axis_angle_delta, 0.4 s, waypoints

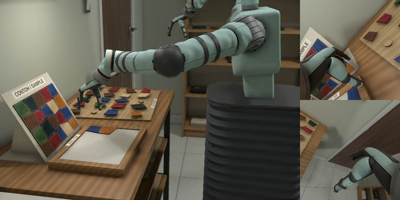R 361 -376 274, 0 0 -100, 91 -42 0, 81, tips 13 -10 103, 18 89 104, 3 90 105. L 604 268 80, 1 3 -100, -100 -8 -1, 47, tips 12 2 105, 12 -80 105, 5 -37 62. Base. Camera 146 1393 486, 19 -93 -30, -98 -20 0

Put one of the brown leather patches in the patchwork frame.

right position: 0.0 -0.1 0.0; rotation: 0.90 -0.38 0.22 0.1
left position: 9.8 -7.9 -2.1; rotation: -0.93 -0.11 0.34 18.3; thumb: 0.0 0.0 0.0; index: 0.0 0.0 0.0; middle: 0.0 0.0 -0.1
base: 0.0 0.0 0.0
